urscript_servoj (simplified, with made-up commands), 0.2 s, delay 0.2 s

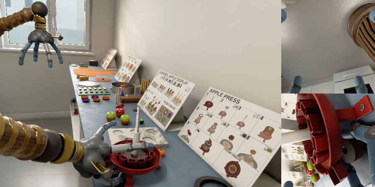R joints 30 80 -132 103 -22 -36 -22, 726 45 55, 65 57 -50, -74 30 -61, 170, tips 0 -142 158, 47 0 179, 0 48 179, -140 0 161. L joints -48 -66 103 139 83 -115 138, 216 601 286, 0 0 -100, 71 -71 0, 195, tips 0 110 179, 110 0 179, 0 -110 179, -110 0 179. Torso joints 449. Base. Camera 751 -554 479, 4 96 -28, 100 -2 9
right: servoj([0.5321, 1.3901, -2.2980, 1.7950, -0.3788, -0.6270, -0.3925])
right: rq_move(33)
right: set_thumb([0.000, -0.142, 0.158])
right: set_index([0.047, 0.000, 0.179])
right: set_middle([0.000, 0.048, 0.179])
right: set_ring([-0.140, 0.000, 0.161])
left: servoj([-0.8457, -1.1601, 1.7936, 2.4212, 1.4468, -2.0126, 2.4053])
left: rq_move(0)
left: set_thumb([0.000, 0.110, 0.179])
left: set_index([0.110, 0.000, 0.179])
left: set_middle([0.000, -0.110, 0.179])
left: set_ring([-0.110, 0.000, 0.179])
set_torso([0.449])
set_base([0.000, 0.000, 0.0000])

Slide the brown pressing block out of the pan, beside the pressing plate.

right: servoj([0.6427, 1.3949, -2.3226, 1.8516, -0.4459, -0.5960, -0.3937])
right: rq_move(53)
right: set_index([0.044, 0.003, 0.178])
right: set_middle([0.003, 0.044, 0.178])
right: set_ring([-0.139, 0.000, 0.161])
left: servoj([-0.8461, -1.1602, 1.7932, 2.4201, 1.4461, -2.0124, 2.4045])
set_base([0.000, 0.000, -0.0003])
